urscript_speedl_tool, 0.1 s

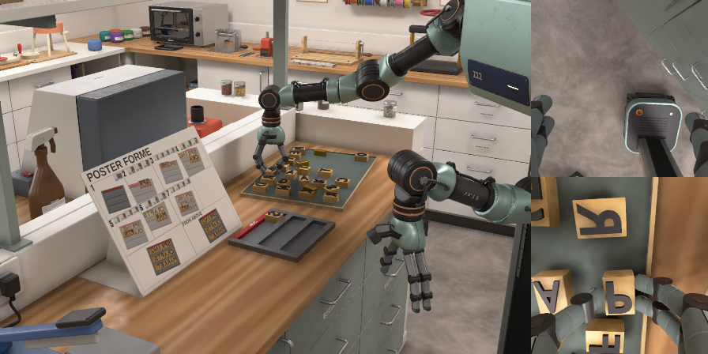R 19 728 1972, 0 100 0, -95 0 31, 26, tips 0 -22 146, 12 21 147, -12 21 147. L 268 653 1117, 0 100 0, -30 0 95, 126, tips 0 75 145, 12 -74 147, -12 -74 147. Base. Camera 760, 0 36 93, 100 0 0

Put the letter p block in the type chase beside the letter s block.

speedl(in_tool([-0.001, 0.001, -0.028, 0.00, 0.00, 0.00]), a=5) # right
rq_move(233) # right
set_thumb([0.000, 0.000, 0.000]) # right
set_index([0.000, 0.000, 0.000]) # right
set_middle([0.000, 0.000, 0.000]) # right
speedl(in_tool([0.000, 0.000, 0.000, 0.00, 0.00, 0.00]), a=5) # left
rq_move(0) # left
set_thumb([0.000, 0.000, 0.000]) # left
set_index([0.000, 0.000, 0.000]) # left
set_middle([0.000, 0.000, 0.000]) # left
set_base([0.000, 0.000, 0.00])
